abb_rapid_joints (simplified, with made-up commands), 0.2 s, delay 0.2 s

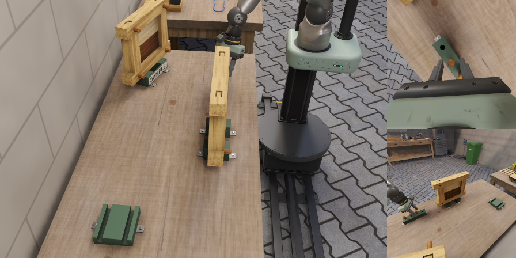R joints 40 24 -12 118 32 24 -53, 384 -370 86, 29 -14 -95, -43 -90 0, 38. Torso joints 413. Base. Camera 1828 -258 1006, -75 -12 -65, -17 99 0
MoveAbsJ [40.4,23.9,-12.0,118.3,32.2,24.2,-53.0], v10, fine, tool0;
g_MoveTo 37.7;
Set_torso [413.3];
Set_base [0.0,0.0,0.0];

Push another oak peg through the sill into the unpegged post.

MoveAbsJ [40.9,24.6,-11.3,118.3,32.9,23.4,-53.7], v20, fine, tool0;
Set_base [0.2,0.1,0.0];
